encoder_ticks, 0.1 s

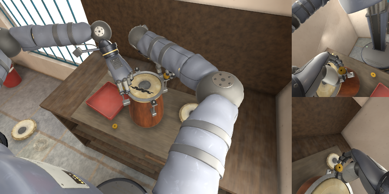R joints 94 8 -96 73 65 -107 122, 613 -63 293, -1 0 -100, 48 -88 -1, 26, tips 15 26 125, 23 67 125, 6 67 126, -10 42 64, -22 39 58. L joints 93 37 -94 94 127 -72 -71, 467 79 294, 0 0 -100, 51 86 0, 26, tips 15 -26 124, 24 -67 126, 6 -67 125, -10 -40 65, -22 -39 59. Torso joints 750. Base. Camera 143 -209 789, 53 29 -80, 43 -90 -4
3115,2139,956,2878,2786,831,3437,26,15,26,125,23,67,125,6,67,126,-10,42,64,-22,39,58,3107,2471,974,3116,3492,1223,1245,26,15,-26,124,24,-67,126,6,-67,125,-10,-40,65,-22,-39,59,750,0,0,2048

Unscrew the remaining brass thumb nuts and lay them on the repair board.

3152,2081,886,2777,2901,810,3556,26,15,27,125,23,68,125,6,67,125,-10,41,64,-21,39,58,3101,2420,984,3056,3509,1117,1103,26,15,-26,124,24,-67,125,6,-67,125,-10,-40,66,-21,-39,60,749,0,0,2048
